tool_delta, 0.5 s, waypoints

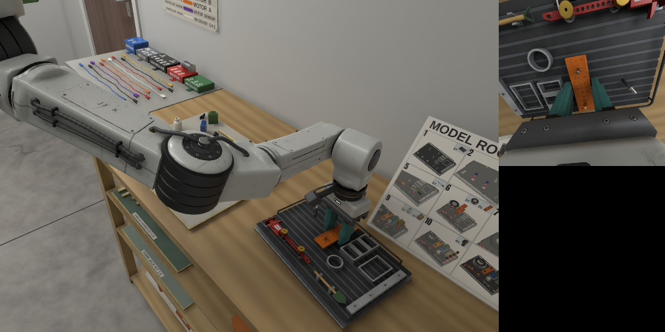R 223 605 556, 0 100 0, -55 0 83, 36. Base. Camera 649, 2 60 80, 100 -3 0

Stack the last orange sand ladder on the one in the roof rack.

R502513449500500501510 B500501500
